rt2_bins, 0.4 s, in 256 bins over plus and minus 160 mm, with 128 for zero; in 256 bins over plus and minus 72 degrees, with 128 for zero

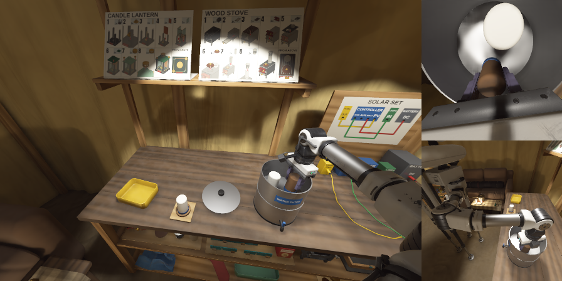R 796 -161 179, -1 0 -100, 83 55 -1, 47. Base. Camera 255 29 677, 80 27 -54, 32 -95 0

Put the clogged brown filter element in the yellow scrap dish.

0 128 128 129 129 128 209 169 128 128 128
